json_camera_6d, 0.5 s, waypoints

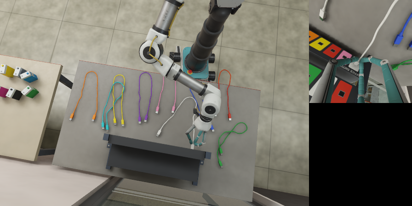R 217 217 1112, -13 72 68, 98 18 0, 4, tips 0 -13 201, 6 3 198, -3 5 198. Base. Camera 1218, 0 -20 -98
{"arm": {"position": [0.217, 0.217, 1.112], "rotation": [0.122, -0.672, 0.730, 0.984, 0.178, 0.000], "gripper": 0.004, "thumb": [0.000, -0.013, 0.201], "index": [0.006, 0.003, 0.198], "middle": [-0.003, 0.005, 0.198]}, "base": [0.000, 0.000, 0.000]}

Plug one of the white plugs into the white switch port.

{"arm": {"position": [0.218, 0.220, 1.113], "rotation": [0.121, -0.671, 0.732, 0.985, 0.175, -0.002], "gripper": 0.023, "thumb": [0.000, -0.031, 0.199], "index": [0.008, 0.005, 0.200], "middle": [-0.016, 0.004, 0.202]}, "base": [0.000, 0.000, 0.000]}
